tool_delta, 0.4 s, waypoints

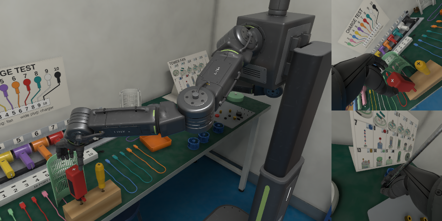R 247 700 1440, -29 95 4, 10 -2 99, 7, tips 12 29 104, 20 47 106, 5 50 105, -8 36 47, -18 35 43. L -271 529 631, -6 100 -7, 67 -1 -75, 61, tips 13 -3 104, 18 -76 105, 4 -76 106, -10 -76 102, -23 -75 92. Base. Camera 1582, 1 48 88, 100 -2 0

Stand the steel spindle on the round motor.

R597433513518498442493t502518493i498490496m500492496r500500500l500500500 L500500500t501500500i501500500m500499500r500500500l500498499 B500500500
